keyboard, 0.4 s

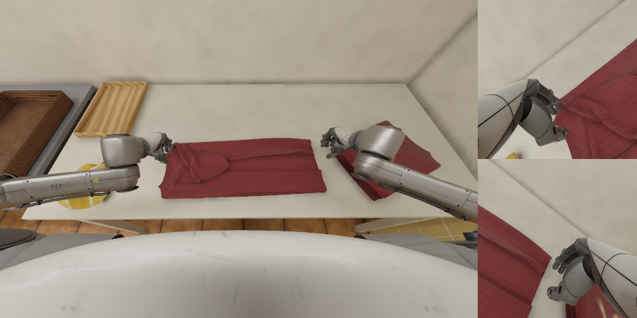R 346 564 361, 0 100 -1, -1 1 100, 36, tips 14 25 134, 25 77 135, 7 77 136, -11 76 131. L -277 566 339, 1 100 0, -1 0 -100, 35, tips 14 -25 134, 25 -76 135, 6 -76 135, -11 -77 131. Base. Head 0 60. Camera 675, 0 87 49, 100 0 0

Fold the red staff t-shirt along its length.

R> a3 f1 s8 q8 L> d40 r3 w22 e8
